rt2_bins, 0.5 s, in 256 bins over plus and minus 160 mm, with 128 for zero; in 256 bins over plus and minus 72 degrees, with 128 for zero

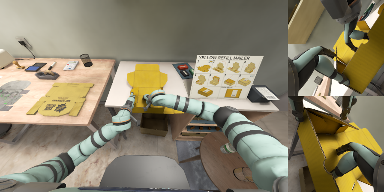R 491 -6 20, 2 1 -100, 88 47 3, 78, tips 14 -6 103, 18 89 104, 4 82 107. L 460 89 81, 56 9 -82, -82 21 -54, 80, tips 13 7 104, 17 -84 106, 3 -87 106. Base. Head 1 47. Camera 103 3 573, 64 2 -77, 2 -100 0

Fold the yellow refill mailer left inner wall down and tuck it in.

0 138 106 190 126 130 158 25 127 128 129 128 124 129 127 132 127 128 128 128 128 128 128 0 128 129 128 128 125 127 128 128 128 128 128 128 128 128
